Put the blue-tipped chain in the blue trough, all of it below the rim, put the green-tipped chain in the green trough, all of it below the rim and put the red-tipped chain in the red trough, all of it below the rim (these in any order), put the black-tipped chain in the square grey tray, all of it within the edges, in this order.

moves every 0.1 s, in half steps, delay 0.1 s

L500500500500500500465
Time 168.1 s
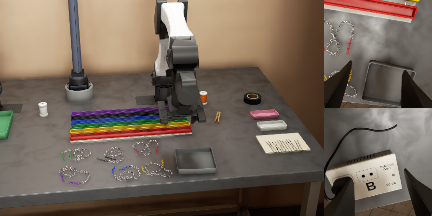C528 R367674541498600503599501514075 L514678561499600502599500513073

L495502496500502500500
L486506492500504500500
L471516478500508500500
L448526464498514499500
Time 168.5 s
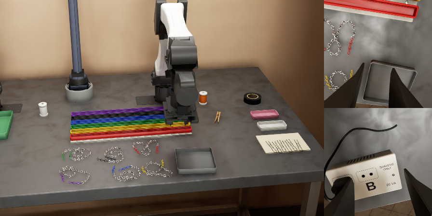C528 R367674541498600503599501514075 L512679559499600502599501511040

L439540455498516499500
L442548458498514499500
L459546468498510499500
L475536482498506499500
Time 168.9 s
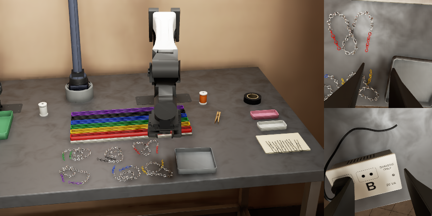C528 R367674541498600503599501514075 L501688552499600500600501501040

L487522490
L495512498
hold
hold
L497516507503498499479
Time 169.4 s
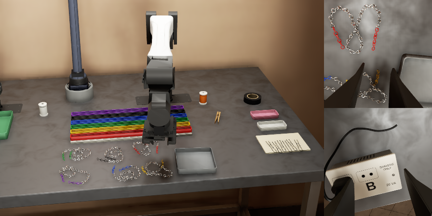C528 R367674541498600503599501514075 L500689551499600499600501501040

L492528514503496499500
L489536519503494499500
L487534518501492498500
L490526513
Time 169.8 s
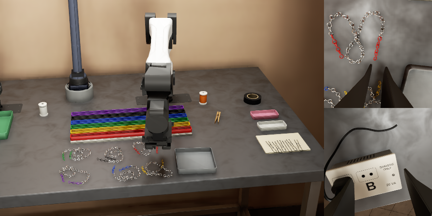C528 R367674541498600503599501514075 L497696554500600502600500504019

L494520508496496500500
L497520503
L496520500498500499500
L498518499
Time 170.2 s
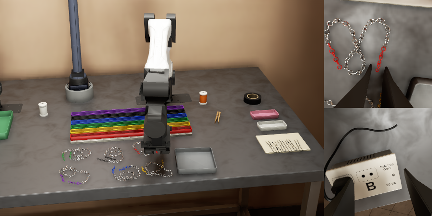C528 R367674541498600503599501514075 L497699555500600501600500505019

L498522499498500499481
L498524499
hold
hold
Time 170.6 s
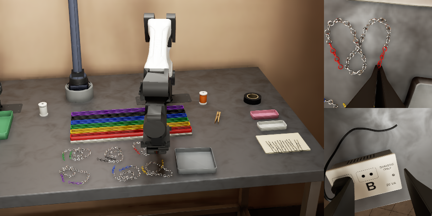C528 R367674541498600503599501514075 L497699555499600500600501507004

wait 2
L502518501
L502508501498498499500
L499484497496496500500
L501454494493490501500
L504420486489476506500
L507394479484462510500
L507378479482446516500
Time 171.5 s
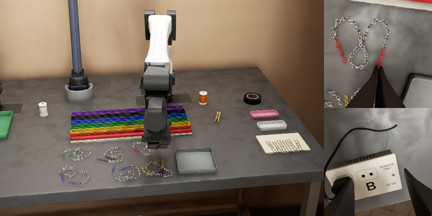C528 R367674541498600503599501514075 L498688553496600495598505519004

L508372486482436520500
L508372497487430525500
L506372505488430527500
L506370507484430530500
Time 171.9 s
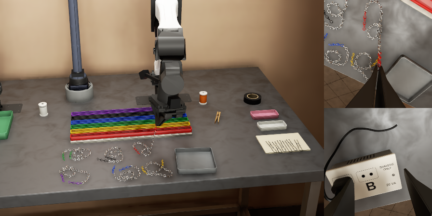C528 R367674541498600503599501514075 L499667552488598483583519553004

L504368506480432530500
L503366508475434530500
L500368509474438532500
L500370509473442536500
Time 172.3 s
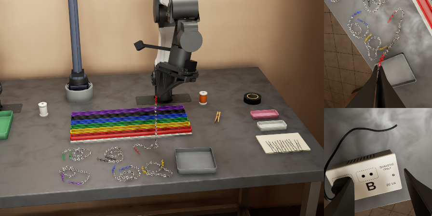C528 R367674541498600503599501514075 L500643553481591464547541578004

L499376506475446537500
L490382508478454538500
L476390509481460542500
L458406514489468543500
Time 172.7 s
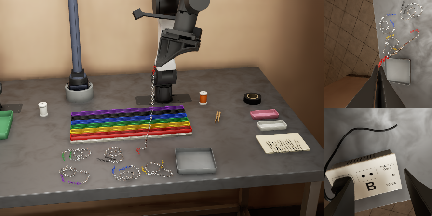C528 R367674541498600503599501514075 L499621554475579444507559581004

L443426518497478545500
L429452521507488543500
L410472523512498541500
L391488523516512532500
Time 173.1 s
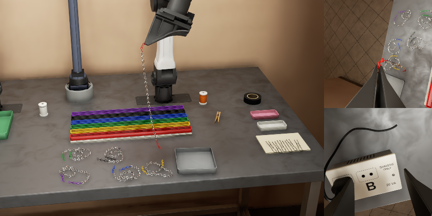C528 R367674541498600503599501514075 L485609558459570442478554581004

L379496524516524523500
L366496525511536514500
L359496526506542507500
L360498524501544503500
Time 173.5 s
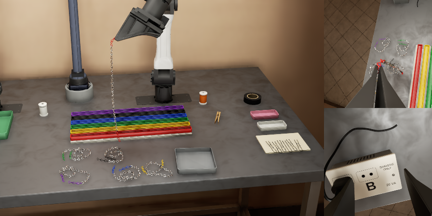C528 R367674541498600503599501514075 L461608562442569457490546588004

L370502525501542503500
L387502521499536502500
L400504518497532503500
L416514515497526501500
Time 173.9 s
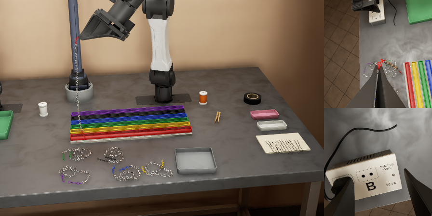C528 R367674541498600503599501514075 L439609565433568472510547588004

L433528512503520497500
L450540508511514494500
L465546504514510493500
L481540503514506493500
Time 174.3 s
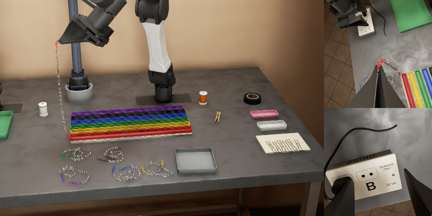C528 R367674541498600503599501514075 L428615567432571482520541589004

L493528501510504493500
L497516501506502496500
hold
hold
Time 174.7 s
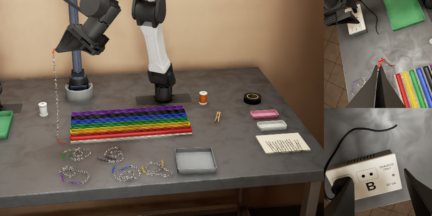C528 R367674541498600503599501514075 L428619567433573486522537590004

hold
hold
hold
hold
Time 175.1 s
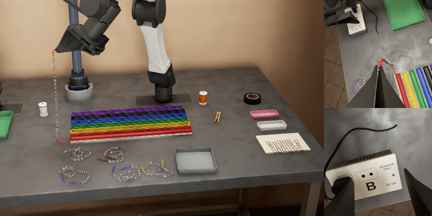C528 R367674541498600503599501514075 L428619567433573486522537590004

hold
hold
hold
hold
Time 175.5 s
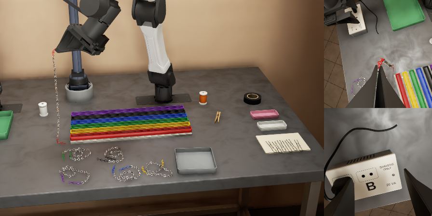C528 R367674541498600503599501514075 L428619567433573486522537590004

hold
hold
hold
hold
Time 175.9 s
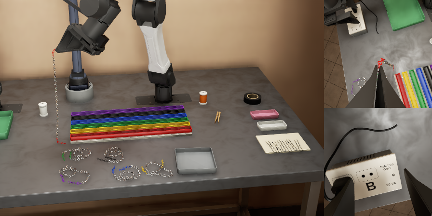C528 R367674541498600503599501514075 L428619567433573486522537590004

hold
L498502504
L498502505
L499504508500502500500
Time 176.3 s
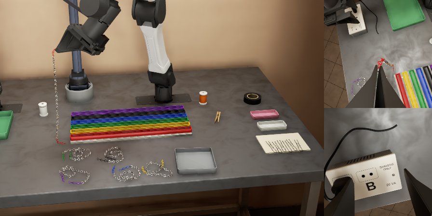C528 R367674541498600503599501514075 L428618567433573486522537590004

L500504509
L502498510
L506492511
L511490514499500502500
